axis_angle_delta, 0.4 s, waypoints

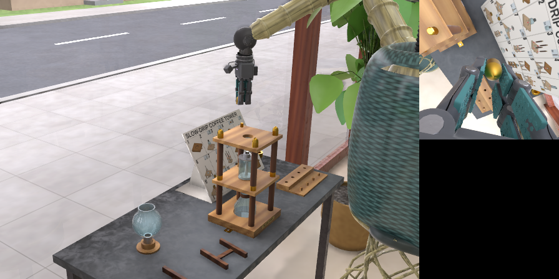R 695 -262 409, 0 -1 -100, 68 -73 1, 21. Base. Camera -118 1305 919, 49 -79 -36, -85 -53 1

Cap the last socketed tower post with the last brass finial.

position: -4.7 8.7 -0.5; rotation: 0.03 0.02 -1.00 15.0; gripper: 0.0
base: 0.0 0.0 0.0
